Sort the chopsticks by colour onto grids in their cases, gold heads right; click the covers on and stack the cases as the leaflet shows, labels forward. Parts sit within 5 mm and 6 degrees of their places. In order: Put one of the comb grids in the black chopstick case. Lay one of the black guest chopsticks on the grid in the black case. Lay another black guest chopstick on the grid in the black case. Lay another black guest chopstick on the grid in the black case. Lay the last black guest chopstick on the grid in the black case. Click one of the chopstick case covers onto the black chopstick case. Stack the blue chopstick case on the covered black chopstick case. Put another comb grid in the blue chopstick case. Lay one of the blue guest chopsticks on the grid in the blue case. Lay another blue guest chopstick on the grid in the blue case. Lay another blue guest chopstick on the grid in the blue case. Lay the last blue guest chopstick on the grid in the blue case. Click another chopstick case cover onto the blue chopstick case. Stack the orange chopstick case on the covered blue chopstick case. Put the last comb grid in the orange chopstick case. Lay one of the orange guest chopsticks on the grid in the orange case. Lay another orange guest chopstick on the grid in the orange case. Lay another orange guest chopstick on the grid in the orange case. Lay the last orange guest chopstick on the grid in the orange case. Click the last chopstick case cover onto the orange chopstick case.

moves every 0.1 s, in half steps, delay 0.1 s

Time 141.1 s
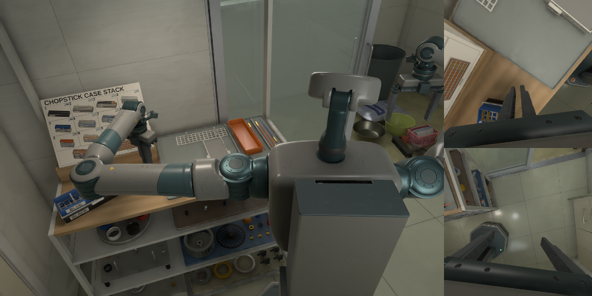C538 R662670496500600500600500491128e716617432 L414711504498600500587501451013e393651421

L676500557500472496500
Re500500502 L676498557500474498500e530476629
L674498556500474498500e541474638
L672496556500474498500e552468643
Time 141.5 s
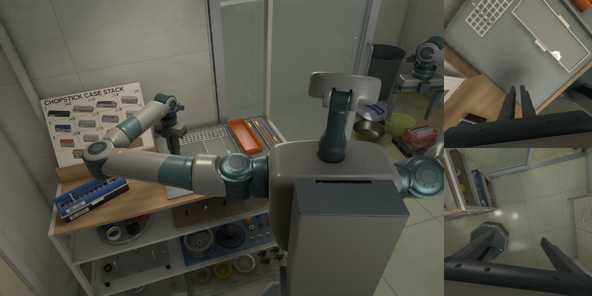C538 R662670496500600500600500491128e716617432 L442711514499600500594501465013e397648442

L672498556500472498500e562474646
L672498556502472498500e576472647
L672498556502472498500
L672498556502472498500
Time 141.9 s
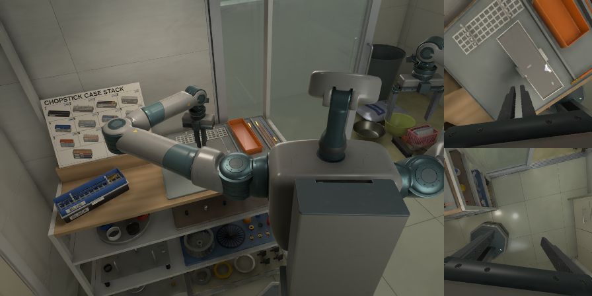C538 R663670496500600500600500491128e716617432 L471712524499600500598501481013e409643466

L672496556500472498500
L672498556500472498500
L672498556500472498500e630484625
L670500556502474498500
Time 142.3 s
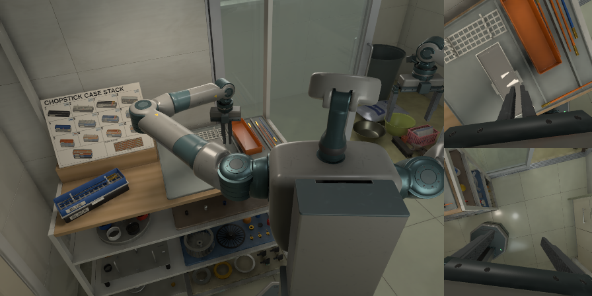C538 R663670496500600500600500491128e716617432 L502711536499600499600501499013e427640489

L670508556502474500500
L670518556502474500500
L670542556502472498500
L666564556502474498500
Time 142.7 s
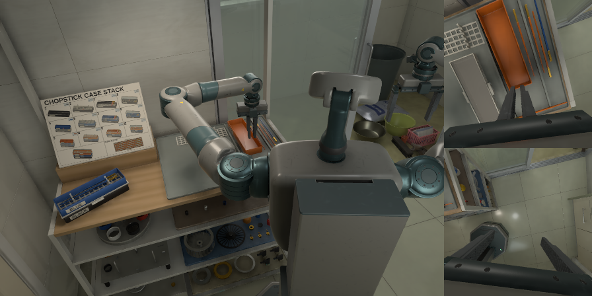C538 R663670496500600500600500491128e716617432 L527714544499600499599501513013e452640506

L648582550502476498500e650548560
L625582542502480498500e633544545
L586564529502486498500e594538528
L551542518
